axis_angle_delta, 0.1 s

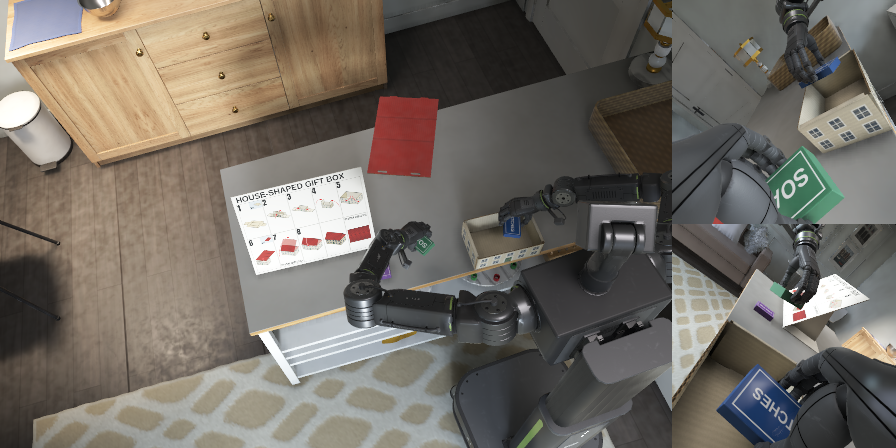R 460 -81 856, 5 17 -98, 36 91 18, 50, tips 13 11 104, 17 76 107, 3 70 106, -11 70 103, -23 71 92. L 490 216 878, 10 -22 -97, -38 89 -24, 46, tips 12 -10 104, 17 -68 105, 4 -69 105, -11 -68 102, -23 -65 92. Base. Camera -323 552 2518, 51 -6 -86, -30 -95 -12

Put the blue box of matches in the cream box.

right position: -0.3 6.3 0.7; rotation: 0.17 -0.14 0.98 11.3; gripper: 3.5; thumb: -0.1 1.0 -0.1; middle: 0.1 -1.0 -0.2; ring: 0.0 -0.1 0.0; little: 0.0 0.0 0.0
left position: 0.0 0.0 0.0; rotation: -0.95 0.29 -0.08 0.1; gripper: 3.1; thumb: 0.0 -1.3 -0.1; index: 0.0 0.7 -0.1; middle: 0.0 0.3 -0.1; ring: 0.0 0.1 0.0; little: 0.0 0.0 0.0
base: 0.0 0.0 0.0
